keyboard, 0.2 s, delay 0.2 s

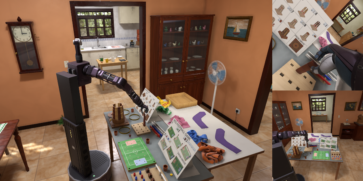R 72 942 1677, 0 100 0, 89 0 45, 27, tips 13 19 104, 20 59 105, 5 60 105, -9 34 56, -18 33 50. Base. Camera 1127, -1 38 93, 100 2 0

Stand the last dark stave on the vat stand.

> f9
